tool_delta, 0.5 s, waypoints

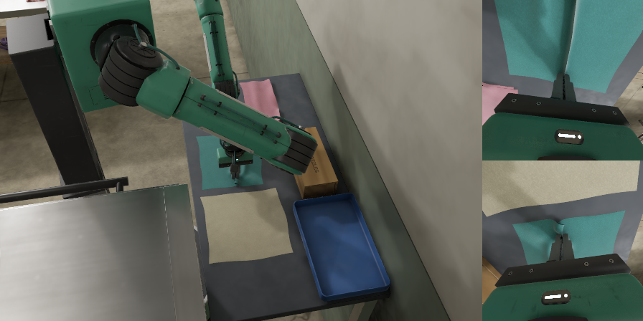R -25 1251 1031, 0 100 1, -99 0 -17, 3. L -59 1250 1216, 0 100 1, -99 0 -16, 2. Base. Camera 2126, 0 75 66, 100 0 0

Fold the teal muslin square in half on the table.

R497505458500501500497 L497506458501501501498 B500500500
